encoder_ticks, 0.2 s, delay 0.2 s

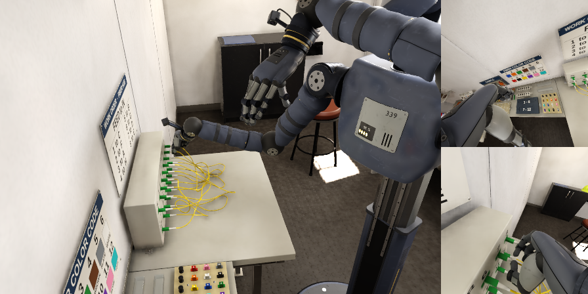R joints 11 27 34 83 -19 -79 89, 425 -702 1038, 39 -20 -90, -46 -89 0, 2, tips 17 34 105, 19 58 107, 7 45 63, -10 41 57, -22 41 51. L joints 128 5 -83 93 92 -97 88, 433 -87 1471, 0 0 -100, -100 0 0, 96, tips 15 12 123, 21 -106 124, 4 -106 125, -13 -107 122, -28 -104 102. Torso joints 912. Base. Camera 864 418 1787, -44 -73 -53, -84 54 -5
2178,2351,2440,2994,1836,1152,3056,2,17,34,105,19,58,107,7,45,63,-10,41,57,-22,41,51,3509,2108,1101,3110,3094,946,3053,96,15,12,123,21,-106,124,4,-106,125,-13,-107,122,-28,-104,102,912,0,0,2048

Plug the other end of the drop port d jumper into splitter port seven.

2111,2321,2482,3122,1852,1097,3023,7,17,32,106,18,63,108,7,43,73,-10,40,63,-21,40,56,3509,2108,1101,3111,3093,947,3053,96,15,12,123,21,-106,124,4,-106,125,-13,-107,122,-28,-104,102,912,0,0,2047
